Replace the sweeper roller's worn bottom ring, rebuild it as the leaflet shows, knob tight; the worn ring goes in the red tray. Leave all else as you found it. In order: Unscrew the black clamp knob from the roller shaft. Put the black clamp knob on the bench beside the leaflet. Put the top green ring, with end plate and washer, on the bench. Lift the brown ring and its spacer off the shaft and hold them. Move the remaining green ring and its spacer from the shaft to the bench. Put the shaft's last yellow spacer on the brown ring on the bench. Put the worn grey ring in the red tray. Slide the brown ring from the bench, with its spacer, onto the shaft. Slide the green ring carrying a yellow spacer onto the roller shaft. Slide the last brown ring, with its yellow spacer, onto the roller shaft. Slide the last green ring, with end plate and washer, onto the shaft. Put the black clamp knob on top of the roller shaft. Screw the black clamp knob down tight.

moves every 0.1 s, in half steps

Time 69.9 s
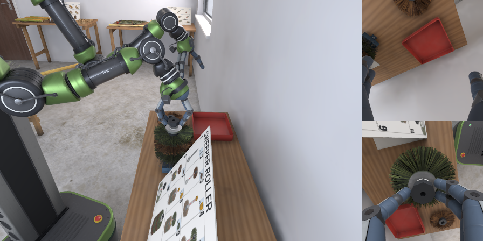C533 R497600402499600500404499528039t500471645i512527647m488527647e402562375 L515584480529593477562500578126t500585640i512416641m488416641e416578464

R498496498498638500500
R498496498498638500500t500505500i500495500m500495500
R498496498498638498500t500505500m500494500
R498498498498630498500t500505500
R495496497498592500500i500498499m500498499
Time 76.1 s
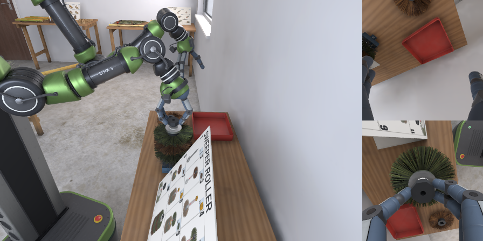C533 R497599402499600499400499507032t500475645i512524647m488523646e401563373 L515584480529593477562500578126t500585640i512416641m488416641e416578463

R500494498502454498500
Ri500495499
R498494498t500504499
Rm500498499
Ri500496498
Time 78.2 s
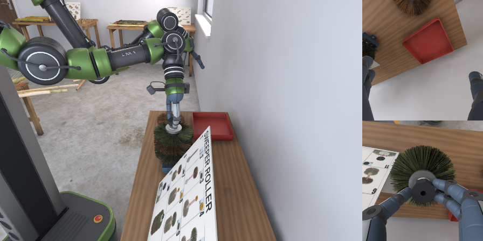C533 R497599402499600501474499596031t500476645i512524646m488523646e414547383 L515584480529593477562500578126t500585640i512416641m488416641e416578463

R496496499500364498500t500505499i500494499m500497499
R496496499500362498500
R498496498500362498500t500506498i500493498m500496499
R498496498502362498500
R499496496502370498500t500505499i500495499m500497500
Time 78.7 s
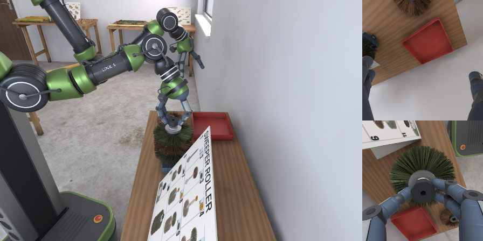C533 R497599402499600499404499527031t500476645i512524647m488523646e402562375 L515584480529593477562500578126t500585640i512416641m488416641e416578463

R499496496502406498500t500501500i500498500m500499500
R500496498502458498500t500499500i500501500m500501500
R498498498502528500500t500498500i500502500m500502500
R496498499502586500500t500497500i500504500m500504500
R496498499502622500500t500496500i500505500m500505500
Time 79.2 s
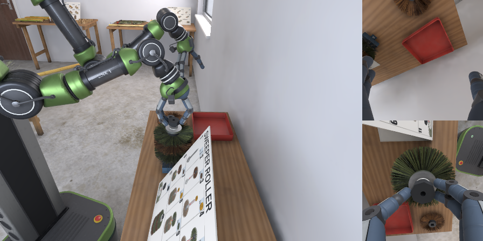C533 R497599402499600500400499508036t500473645i512527647m488525646e401563373 L515584480529593477562500578126t500585640i512416641m488416641e416578464

R498498498500636498500t500495500i500505500m500505500
R500496498498638498500m500504500
R500498498498638498500t500504500i500494499m500495500
R498496498498638500500t500504500i500494499m500495500
R498496498498630500500
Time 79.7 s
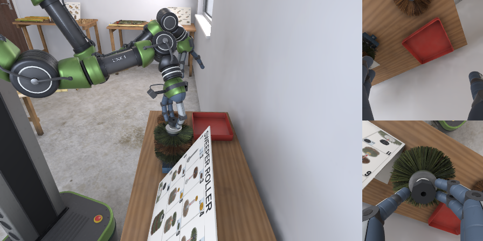C533 R497599402500600501456499590038t500472645i512527646m488526647e411551381 L515584480529593477562500578126t500585640i512416641m488416641e416578463

R498494498498592500500t500500501i500499500m500499500
R497496497498540500500t500505499i500497499m500496499
R495498497500470500500t500512497i500491498m500491498
R496496499502412500500t500517494i500487496m500487496
R496496499502376500500t500511496i500489497m500491497
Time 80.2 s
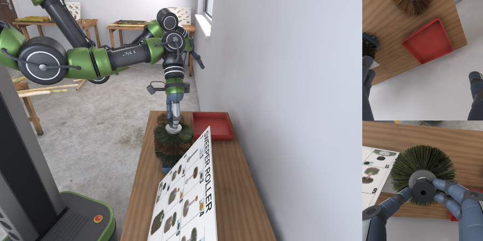C533 R498599402500600501474499596030t500476644i512524646m488522646e414547383 L515584480529593477562500578126t500585640i512416641m488416641e416578463

R495494497500364498500t500509498i500491498m500493498
R498494498500362498500t500508498
R498496498500362498500
R498496498500362498500t500508498i500492498m500494499
R499496496502370498500
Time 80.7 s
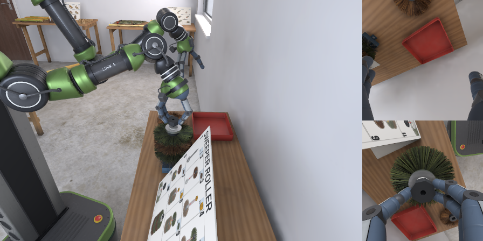C533 R497599402498600500404499527030t500476644i512524646m488522646e403562375 L515584480529593477562500578126t500585640i512416641m488416641e416578463

R500496498501408496500t500507498
Ri500493499m500495499
R498498498502484498500
Rt500506499
Ri500493498
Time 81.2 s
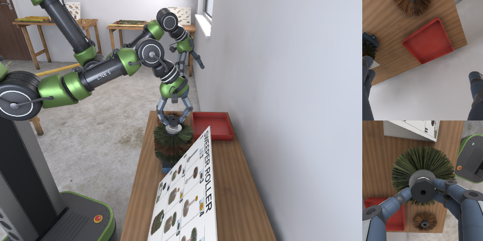C533 R497598402500600500401500486031t500476645i512524647m488522646e401564371 L515584480529593477562500578126t500585640i512416641m488416641e416578464

Rt500505499i500494498m500496499
Rt500505499m500497499
Rt500504499i500495499
R498490498500502500500t500508498i500492498m500494498
R495476497500504500500t500513496i500488497m500490497
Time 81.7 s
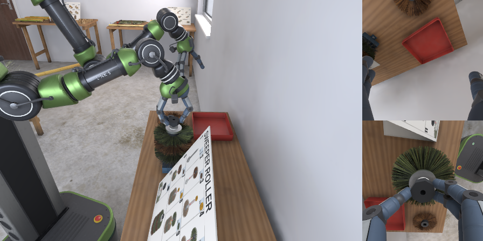C533 R497598402500600500401500487031t500475645i512524646m488522646e401564371 L515584480529593477562500578126t500585640i512416641m488416641e416578463

R490468484500512500500t500514495i500487496 L494494493
R484476463500524500500t500515495m500489497 L490486482
R475494442500534500500 L481482459
R470508429500542500500t500513496 L473486430
R469520423500544500500m500490497 L464496408
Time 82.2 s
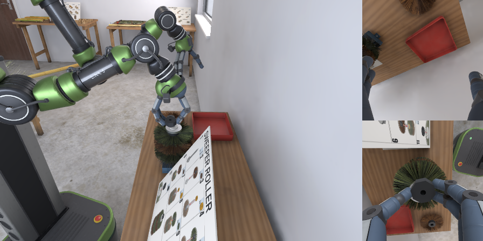C533 R494595394500600500400500505029t500476644i512524646m488522646e398567369 L512582474530593477562500578126t500585640i512416641m488416641e414579461

R469526421500546500500 L458506390
R469532423500546500500 L457514384
R470534425500546500500 L456520382
R470536427498546500500 L456522382
R470538427498546500500 L456526382
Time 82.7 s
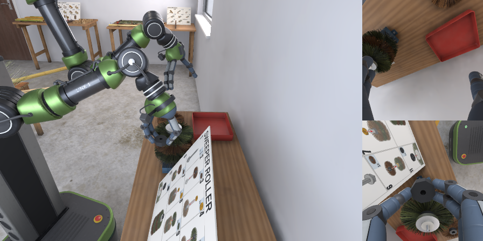C533 R488602377500600501408500539029t500476644i512524646m488522646e392572363 L504585450530593477562500579126t500585640i512416641m488416641e405582454

R470540429498546500500 L456526382
R472542428500546500500 L458530382
R473546430500546500500 L460532382500498500500
R473548432500546500500 L463536383
R474550434498546500500 L466538389
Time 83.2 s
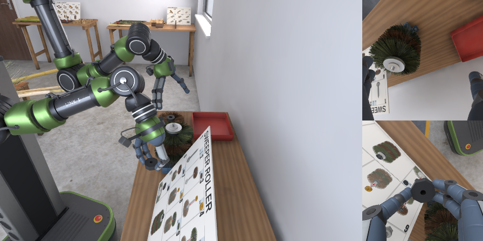C533 R483612362500600500427500569029t500476644i512524646m488522646e386575359 L495592424530593478561499579126t500585640i512416641m488416641e398584449

R474552436498546500500 L470540400
R475554440500546500500 L480538418
R475558442500546500500 L490532443
R478560445500546500500 L497522466
R479566449498546500500
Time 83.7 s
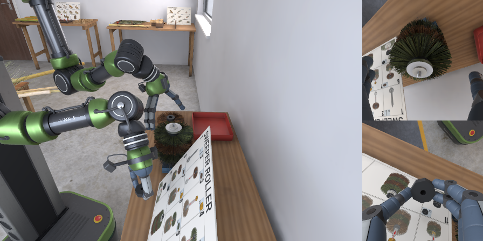C533 R477624348500600500456500590029t500476644i512524646m488522646e384577355 L492600407530593478561499579126t500585640i512416641m488416641e396584446

R483568459498546500500
R485568466500544500500
R489558478500536500500
R493544487500526500500
R497526495500516500500
